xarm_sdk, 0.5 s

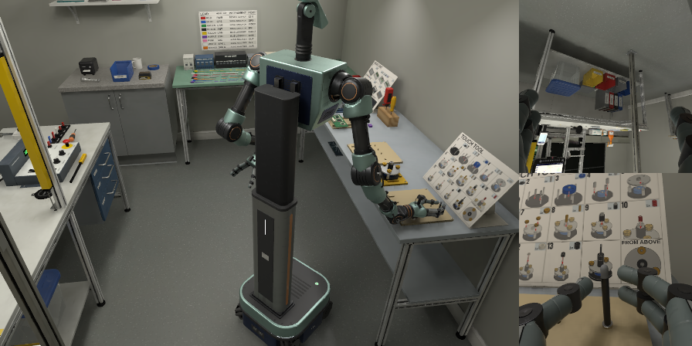R 392 -562 915, 85 -53 0, -53 -85 0, 24, tips 0 -21 145, 12 20 146, -12 20 147. L -28 298 882, -76 10 -65, -14 -99 0, 126, tips 0 75 145, 12 -74 147, -12 -74 147. Base. Camera -1155 -889 1964, 61 58 -54, 68 -73 -1
right.set_servo_cartesian([391.6, -562.5, 915.4, -15.4, -90.0, 163.1])
right.set_gripper_position(161)
right.move_thumb(0.0, -21.1, 145.5)
right.move_index(11.5, 19.8, 146.2)
right.move_middle(-11.5, 20.0, 146.6)
left.set_servo_cartesian([-27.6, 298.2, 881.6, 179.8, 49.8, -8.2])
left.set_gripper_position(850)
left.move_thumb(0.0, 75.1, 145.5)
left.move_index(11.5, -74.1, 146.5)
left.move_middle(-11.5, -74.1, 146.5)
base.move(0.0, 0.0, 0.0)

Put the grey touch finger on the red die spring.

right.set_servo_cartesian([393.5, -563.5, 915.5, -6.8, -89.9, 154.5])
right.set_gripper_position(96)
right.move_thumb(0.0, -16.1, 145.5)
right.move_index(11.5, 15.8, 146.2)
right.move_middle(-11.5, 15.0, 146.5)
left.set_servo_cartesian([-27.7, 298.2, 881.6, 179.7, 49.8, -8.2])
base.move(0.1, 0.0, 0.0)
